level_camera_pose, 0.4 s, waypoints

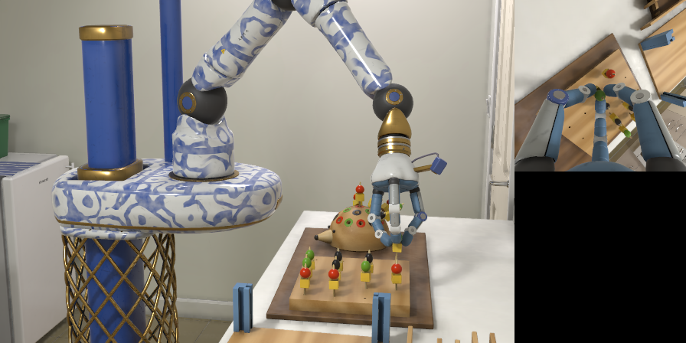R 242 392 1309, -3 88 -47, -96 -16 -25, 15, tips 0 -15 147, 12 8 145, -14 8 147. Base. Camera 503, 0 20 98, 100 1 0
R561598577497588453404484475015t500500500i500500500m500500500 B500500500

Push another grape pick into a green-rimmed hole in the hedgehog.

R561586592495586449406479474000t500505498i497498499m506495497
